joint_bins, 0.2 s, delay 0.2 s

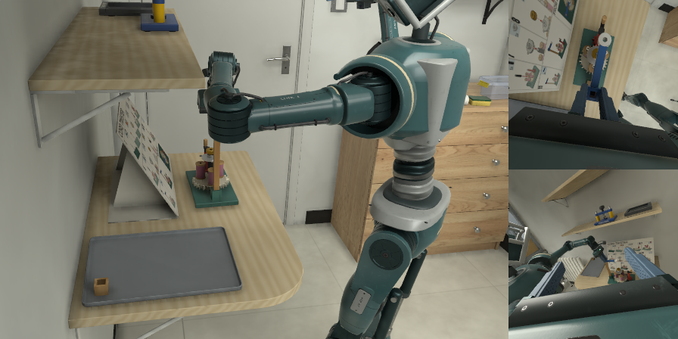R joints 47 48 21 110 -55 88 -7, 355 -270 572, 27 96 -7, 95 -28 -12, 110. L joints 82 55 -78 110 -96 78 12, 484 198 240, 24 -22 -94, -66 -75 1, 21. Torso joints 498. Base. Camera -305 1224 729, 49 -76 -43, -83 -56 4

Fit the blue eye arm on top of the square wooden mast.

128 128 128 128 128 128 128 255 126 128 127 128 126 126 128 0 128 128 128 128
